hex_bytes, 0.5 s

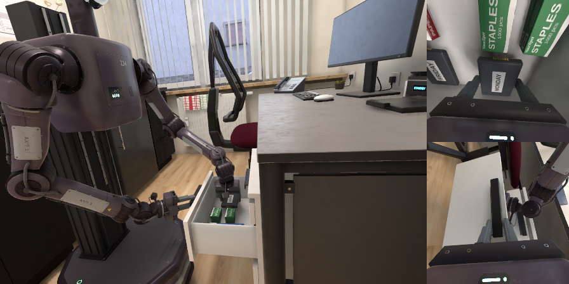R -142 478 781, 88 12 46, 15 -99 -3, 25. L 26 562 903, 8 93 37, -98 0 20, 79. Camera 609, -3 28 96, 99 10 0

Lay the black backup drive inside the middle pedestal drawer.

800800800800800800E4287480193D8008008001F9
